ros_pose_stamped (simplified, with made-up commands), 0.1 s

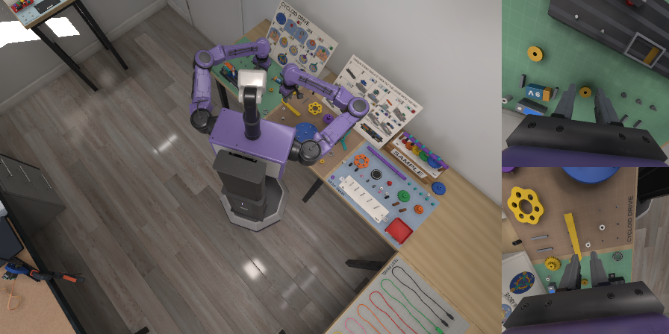R 412 -65 122, 0 0 -100, -88 48 0, 21. L 582 134 44, -1 0 -100, 25 97 0, 37. Base. Camera -390 -181 1374, 28 13 -95, 33 -94 -4
right_pose: {position: {x: 0.4115, y: -0.0649, z: 0.1222}, orientation: {x: 0.511, y: -0.859, z: -0.001, w: 0.001}}
right_gripper: {position: 0.0209}
left_pose: {position: {x: 0.5820, y: 0.1344, z: 0.0444}, orientation: {x: -0.127, y: -0.992, z: 0.001, w: 0.007}}
left_gripper: {position: 0.0369}
base: {forward: 0.0000, left: 0.0000, turn_left: 0.000}

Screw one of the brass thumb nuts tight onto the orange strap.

right_pose: {position: {x: 0.4111, y: -0.0646, z: 0.1225}, orientation: {x: 0.511, y: -0.859, z: -0.001, w: 0.001}}
left_pose: {position: {x: 0.5926, y: 0.1339, z: 0.0392}, orientation: {x: -0.121, y: -0.993, z: 0.001, w: 0.001}}
base: {forward: -0.0001, left: 0.0000, turn_left: 0.000}
